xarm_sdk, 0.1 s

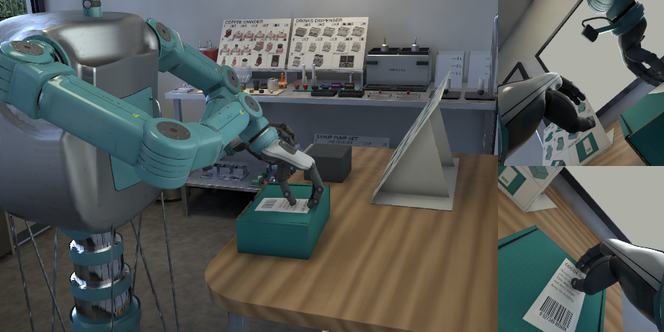R 492 38 89, 6 1 -100, 100 2 6, 24, tips 14 33 123, 22 71 126, 4 72 126. L 418 207 142, 88 -4 -46, -46 5 -89, 43, tips 15 -18 125, 21 -76 125, 5 -76 125. Base. Camera 759 -1071 539, -31 90 -31, 95 31 -5
right.set_servo_cartesian([492.0, 38.1, 89.4, 176.6, -0.6, 90.9])
right.set_gripper_position(210)
right.move_thumb(13.7, 32.6, 122.9)
right.move_index(21.5, 70.6, 125.9)
right.move_middle(3.8, 72.1, 126.0)
left.set_servo_cartesian([418.1, 207.3, 141.5, -117.7, 1.4, -93.0])
left.set_gripper_position(380)
left.move_thumb(15.0, -18.1, 124.5)
left.move_index(20.9, -76.1, 125.5)
left.move_middle(4.5, -75.9, 125.3)
base.move(0.0, 0.0, 0.0)

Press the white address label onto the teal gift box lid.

right.set_servo_cartesian([473.3, 36.2, 83.9, 178.1, -0.1, 91.0])
right.set_gripper_position(244)
right.move_thumb(12.8, 24.3, 125.1)
right.move_index(20.9, 68.2, 125.4)
right.move_middle(3.7, 66.7, 126.1)
left.set_servo_cartesian([424.7, 243.3, 151.1, -124.4, 2.4, -98.3])
left.set_gripper_position(530)
left.move_thumb(15.0, -9.2, 124.4)
left.move_index(20.9, -84.4, 125.4)
left.move_middle(4.6, -84.1, 125.2)
base.move(-0.1, 0.0, 0.0)
